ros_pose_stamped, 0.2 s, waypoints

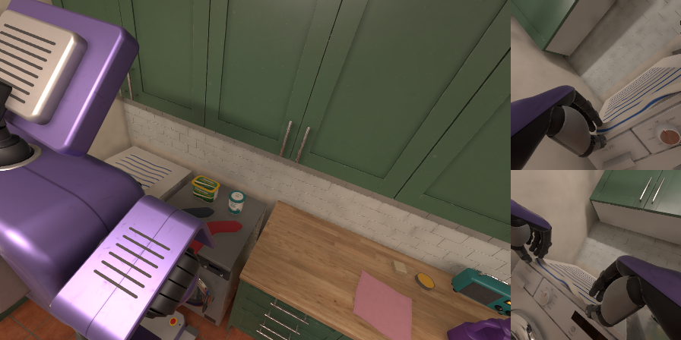R 441 412 44, 49 41 -77, 73 28 62, 24, tips 26 57 218, 37 107 220, 7 107 219, -22 108 213, -48 111 191. L 438 741 45, 57 19 -80, -78 -17 -60, 24, tips 26 -57 218, 36 -107 219, 7 -107 219, -22 -107 213, -48 -111 191. Camera -120 -542 1105, 78 22 -58, 39 -90 18
right_pose: {position: {x: 0.4408, y: 0.4123, z: 0.0445}, orientation: {x: 0.503, y: 0.794, z: 0.324, w: 0.102}}
right_gripper: {position: 0.0237}
right_thumb: {thumb_x: 0.0260, thumb_y: 0.0571, thumb_z: 0.2180}
right_index: {index_x: 0.0370, index_y: 0.1069, index_z: 0.2195}
right_middle: {middle_x: 0.0071, middle_y: 0.1071, middle_z: 0.2190}
right_ring: {ring_x: -0.0221, ring_y: 0.1077, ring_z: 0.2125}
right_little: {little_x: -0.0484, little_y: 0.1112, little_z: 0.1912}
left_pose: {position: {x: 0.4377, y: 0.7412, z: 0.0450}, orientation: {x: -0.745, y: 0.586, z: -0.177, w: 0.266}}
left_gripper: {position: 0.0235}
left_thumb: {thumb_x: 0.0261, thumb_y: -0.0571, thumb_z: 0.2178}
left_index: {index_x: 0.0363, index_y: -0.1069, index_z: 0.2191}
left_middle: {middle_x: 0.0070, middle_y: -0.1068, middle_z: 0.2192}
left_ring: {ring_x: -0.0219, ring_y: -0.1073, ring_z: 0.2128}
left_little: {little_x: -0.0483, little_y: -0.1111, little_z: 0.1912}

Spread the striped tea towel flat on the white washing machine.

right_pose: {position: {x: 0.4344, y: 0.3993, z: 0.0692}, orientation: {x: 0.475, y: 0.812, z: 0.328, w: 0.090}}
right_gripper: {position: 0.0235}
right_thumb: {thumb_x: 0.0258, thumb_y: 0.0573, thumb_z: 0.2180}
right_index: {index_x: 0.0370, index_y: 0.1068, index_z: 0.2195}
right_ring: {ring_x: -0.0222, ring_y: 0.1078, ring_z: 0.2125}
right_little: {little_x: -0.0484, little_y: 0.1113, little_z: 0.1912}
left_pose: {position: {x: 0.4288, y: 0.7354, z: 0.0687}, orientation: {x: -0.756, y: 0.571, z: -0.171, w: 0.269}}
left_gripper: {position: 0.0233}
left_thumb: {thumb_x: 0.0259, thumb_y: -0.0568, thumb_z: 0.2178}
left_index: {index_x: 0.0365, index_y: -0.1078, index_z: 0.2192}
left_middle: {middle_x: 0.0070, middle_y: -0.1072, middle_z: 0.2194}
left_little: {little_x: -0.0484, little_y: -0.1110, little_z: 0.1912}
